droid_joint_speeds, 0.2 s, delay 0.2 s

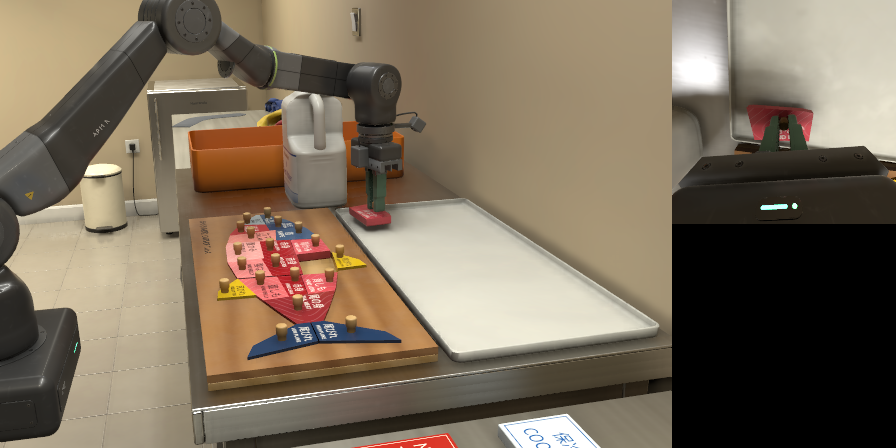R joints -26 60 42 0 78 11, 709 250 44, 0 0 -100, 27 -96 0, 12. Torso joints 450. Base. Camera 372 -1033 417, 19 94 -30, 98 -20 -2

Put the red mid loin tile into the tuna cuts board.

[0.18, -0.49, 0.71, 0.00, -0.22, -0.04, 1.00, 0.000, 0.000, 0.000, 0.00]
